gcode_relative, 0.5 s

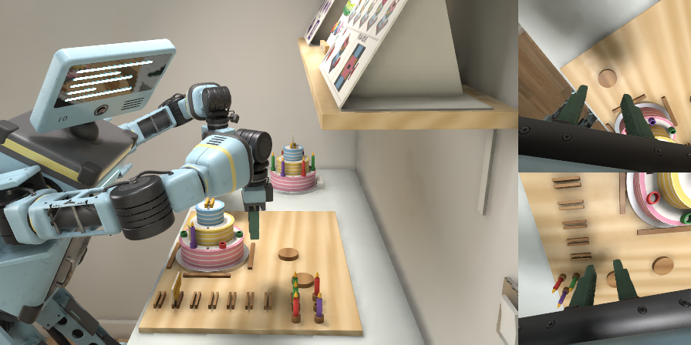R 550 -131 166, 0 0 -100, -15 99 0, 26. L 421 278 197, 1 0 -100, 71 -71 0, 50. Base. Camera 628 -1207 676, -5 95 -32, 100 5 -2

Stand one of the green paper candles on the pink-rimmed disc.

T1 G91 G1 X74.6 Y-39.7 Z-36.6 A0.0 B0.3 C-19.0 S26.4
